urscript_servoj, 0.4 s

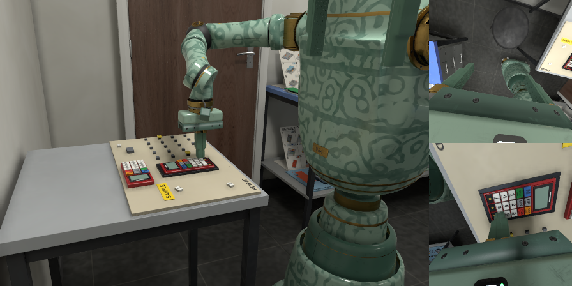R joints 96 42 -108 116 -127 87 -40, 421 -169 39, 0 0 -100, 100 1 0, 0. L joints -4 136 22 104 164 -98 56, 431 345 350, 0 0 -100, 0 -100 0, 110. Torso joints 282. Base. Camera 720 652 372, -36 -87 -33, -93 38 2
servoj([1.6824, 0.7303, -1.8866, 2.0310, -2.2148, 1.5168, -0.6895]) # right
rq_move(255) # right
servoj([-0.0729, 2.3736, 0.3829, 1.8169, 2.8604, -1.7175, 0.9753]) # left
rq_move(0) # left
set_torso([0.282])
set_base([0.000, 0.000, 0.0000])

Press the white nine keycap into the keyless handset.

servoj([1.6548, 0.7218, -1.8962, 2.0057, -2.2303, 1.4925, -0.6875]) # right
servoj([-0.0796, 2.3777, 0.3857, 1.8098, 2.8628, -1.7180, 0.9731]) # left
set_base([0.000, 0.000, 0.0001])
